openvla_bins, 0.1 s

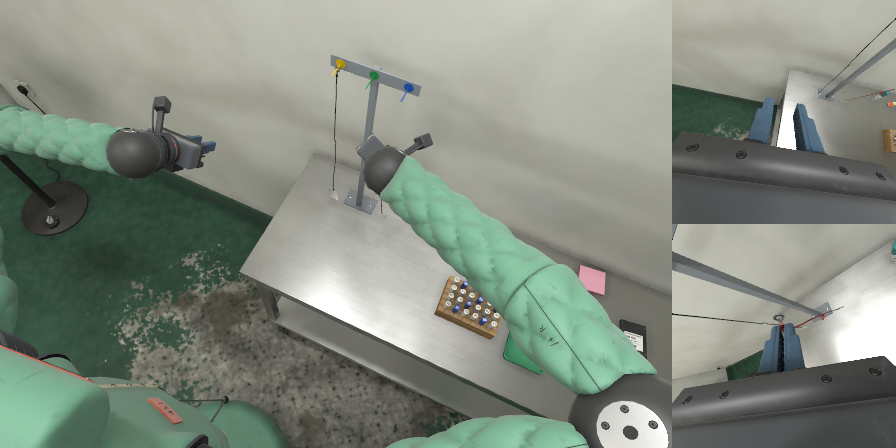R 97 -151 962, 3 -29 96, 71 68 19, 4. L -290 -176 960, 31 -26 92, 90 39 -19, 26. Camera 1235, 2 -48 -88

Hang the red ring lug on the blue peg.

129 122 123 133 138 121 1 128 128 128 128 128 128 60
